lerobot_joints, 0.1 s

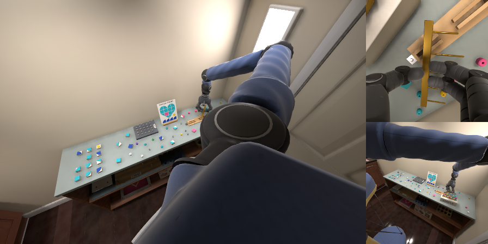R joints 78 96 -112 87 -58 2 68, 381 -913 65, -3 -1 -100, 97 24 -3, 7, tips 0 -17 159, 15 12 160, -15 12 160. Torso joints 915. Base. Head -58 48. Camera 94 -80 879, 35 -57 -75, -85 -52 0
{"j1.pos": 78.3, "j2.pos": 95.7, "j3.pos": -111.8, "j4.pos": 86.6, "j5.pos": -58.1, "j6.pos": 1.7, "j7.pos": 67.8, "grip.pos": 4, "thumb_x.pos": 0.0, "thumb_y.pos": -16.8, "thumb_z.pos": 159.4, "index_x.pos": 15.2, "index_y.pos": 12.2, "index_z.pos": 160.2, "middle_x.pos": -15.2, "middle_y.pos": 12.2, "middle_z.pos": 160.1, "t1.pos": 915.2, "forward.pos": 0.0, "left.pos": 0.0, "turn_left.pos": 0.0, "pan.pos": -58.5, "tilt.pos": 48.0}

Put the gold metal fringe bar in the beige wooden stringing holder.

{"j1.pos": 78.0, "j2.pos": 94.6, "j3.pos": -111.7, "j4.pos": 88.4, "j5.pos": -58.3, "j6.pos": 1.6, "j7.pos": 87.4, "grip.pos": 0, "thumb_x.pos": 0.0, "thumb_y.pos": -8.8, "thumb_z.pos": 154.3, "index_x.pos": 15.2, "index_y.pos": 6.1, "index_z.pos": 157.1, "middle_x.pos": -15.2, "middle_y.pos": 6.1, "middle_z.pos": 157.0, "t1.pos": 915.2, "forward.pos": 0.0, "left.pos": 0.0, "turn_left.pos": 0.0, "pan.pos": -58.5, "tilt.pos": 48.0}
